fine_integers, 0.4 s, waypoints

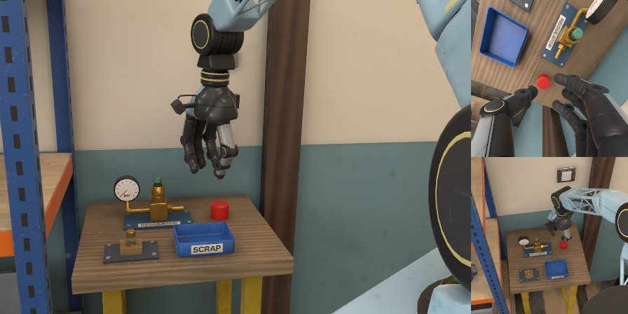R 745 -225 130, 8 -2 -100, 99 -7 8, 46, tips 0 -35 176, 30 16 178, 0 34 178, -30 17 178. Camera -7 376 398, 72 -65 -25, -66 -75 3
74537,-22484,12960,22470,20937,708,4586,0,-3469,17555,3034,1649,17813,0,3447,17806,-3034,1701,17817

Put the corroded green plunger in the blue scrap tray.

76429,-18494,14329,27015,12333,2824,4598,0,-3541,17575,3034,1695,17818,0,3458,17800,-3034,1692,17821
